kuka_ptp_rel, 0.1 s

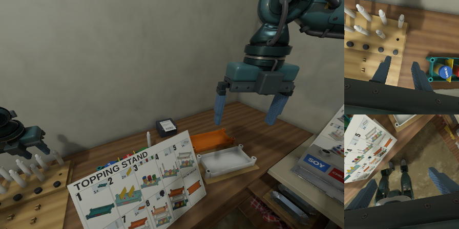R joints 132 41 -102 105 -55 98 -117, 383 -163 1264, 0 0 -100, 0 -100 0, 110. L joints 98 81 -99 97 80 -74 41, 470 496 1055, 29 11 -95, 40 -91 1, 44. Torso joints 481. Base. Camera 119 0 1432, 86 1 -51, 1 -100 0

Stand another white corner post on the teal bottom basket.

R: PTP_REL {A1 -0.02, A2 0.02, A3 -0.02, A4 -0.03, A5 -0.02, A6 0.00, A7 -0.05}
L: PTP_REL {A1 -1.43, A2 -1.47, A3 -0.16, A4 -5.25, A5 0.64, A6 0.60, A7 -1.45}
